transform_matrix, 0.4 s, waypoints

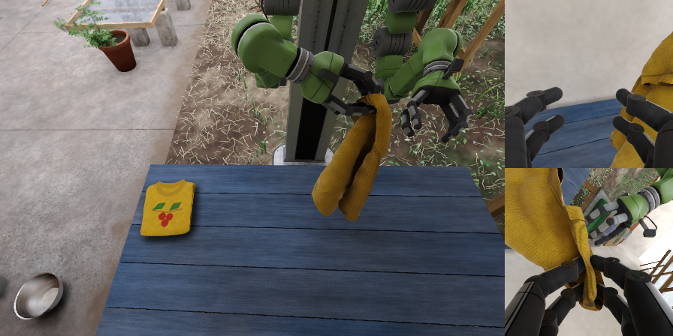R 572 -31 1379, 7 88 -47, -64 40 66, 0, tips 18 -8 148, 18 8 149, -18 8 149, -18 -8 149. L 563 150 1280, 94 -24 -26, -24 -97 0, 60, tips 18 38 147, 18 -38 146, -18 -37 147, -18 38 147. Base. Camera 984 -219 1750, -55 -8 -83, -6 100 -6
right matrix: -0.768 -0.637 0.071 0.572 -0.250 0.400 0.882 -0.031 -0.590 0.659 -0.466 1.379; gripper: 0.000; thumb: 0.018 -0.008 0.148; index: 0.018 0.008 0.149; middle: -0.018 0.008 0.149; ring: -0.018 -0.008 0.149
left matrix: 0.254 -0.245 0.936 0.563 -0.065 -0.970 -0.236 0.150 0.965 -0.001 -0.262 1.280; gripper: 0.060; thumb: 0.018 0.038 0.147; index: 0.018 -0.038 0.146; middle: -0.018 -0.037 0.147; ring: -0.018 0.038 0.147
base: 0.000 0.000 0.000

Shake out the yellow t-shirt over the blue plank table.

right matrix: -0.917 -0.393 0.072 0.567 -0.132 0.467 0.875 -0.031 -0.377 0.792 -0.480 1.379; thumb: 0.018 0.024 0.128; index: 0.018 -0.035 0.118; middle: -0.018 -0.035 0.118; ring: -0.018 0.035 0.118
left gripper: 0.059; thumb: 0.018 0.038 0.146; index: 0.018 -0.037 0.146; ring: -0.018 0.037 0.147
